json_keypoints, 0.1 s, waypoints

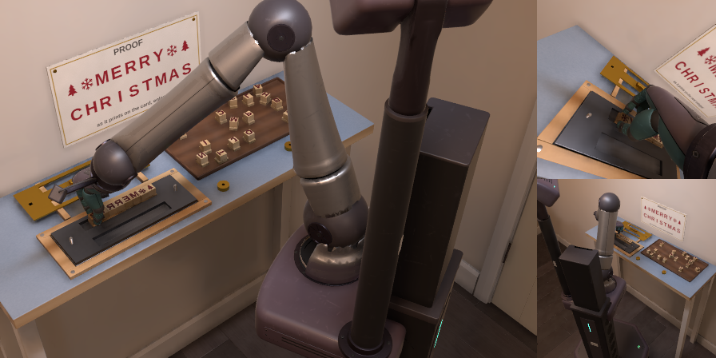R 514 107 31, 1 -2 -100, 89 -45 1, 6, tips 17 33 124, 17 61 126, 7 46 63, -10 43 56, -22 42 51. Base. Camera -205 874 1013, 31 -68 -66, -90 -43 2
{"arm": {"points": [513.1, 108.8, 150.5, 502.3, 112.5, 30.4, 525.1, 101.0, 30.7], "thumb": [16.9, 32.9, 124.2], "index": [16.8, 61.3, 126.0], "middle": [6.8, 45.5, 62.6], "ring": [-10.0, 43.4, 55.7], "little": [-21.9, 41.9, 50.6]}, "base": [0.0, 0.0, 0.000]}

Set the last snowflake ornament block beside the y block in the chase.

{"arm": {"points": [514.4, 107.7, 150.2, 498.6, 114.2, 30.2, 528.0, 99.4, 30.1], "thumb": [16.9, 28.1, 124.2], "index": [16.7, 66.5, 126.0], "middle": [6.8, 44.8, 63.4], "ring": [-10.1, 43.6, 55.6], "little": [-21.5, 41.9, 50.5]}, "base": [0.2, -0.5, 0.000]}
